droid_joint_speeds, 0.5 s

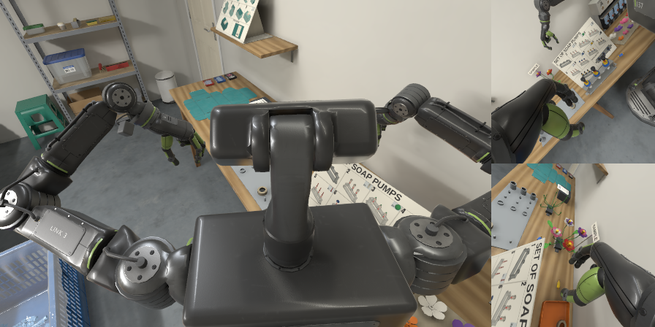R joints 84 70 -69 108 73 -74 32, 505 -332 314, 1 0 -100, 100 9 1, 51, tips 15 14 124, 24 80 126, 6 80 125, -10 40 66, -22 39 60. L joints 102 66 -73 109 125 -84 -31, 379 219 406, 0 0 -100, -16 99 0, 41, tips 15 -19 124, 23 -75 126, 7 -75 126, -10 -41 66, -21 -39 59. Torso joints 457. Base. Camera -184 35 849, 76 4 -65, -3 -100 -9

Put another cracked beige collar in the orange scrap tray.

[0.08, -0.78, -0.08, -0.10, -0.46, -0.51, 0.93, 0.47, 0.000, 0.000, 0.000, 0.000, 0.000, 0.000, 0.000, 0.000, 0.000, 0.000, 0.000, 0.000, 0.000, 0.000, 0.000, 0.00, 0.00, 0.00, 0.01, 0.00, 0.00, 0.00, 0.58, 0.000, 0.000, 0.000, 0.000, 0.000, 0.000, 0.000, 0.000, 0.000, 0.000, 0.000, 0.000, 0.000, 0.000, 0.000, 0.001, 0.000, 0.000, 0.000]
